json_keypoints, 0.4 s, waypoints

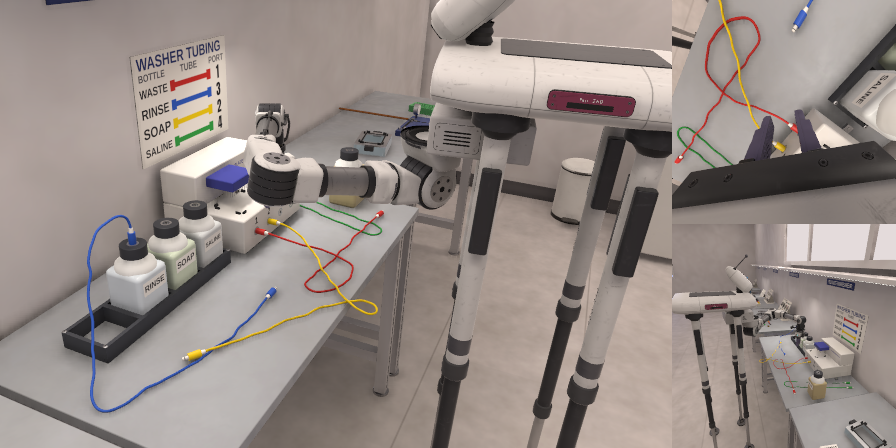R 632 -97 182, -6 6 -100, 76 65 0, 31. Base. Camera 157 1217 823, 20 -87 -45, -97 -25 4
{"arm": {"points": [638.8, -104.0, 301.8, 612.7, -113.0, 182.3, 651.3, -80.2, 182.2]}, "base": [0.0, 0.0, 0.000]}

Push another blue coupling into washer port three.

{"arm": {"points": [601.3, -7.8, 284.4, 574.3, -9.8, 164.5, 626.1, 3.8, 164.6]}, "base": [-0.1, 0.0, 0.000]}
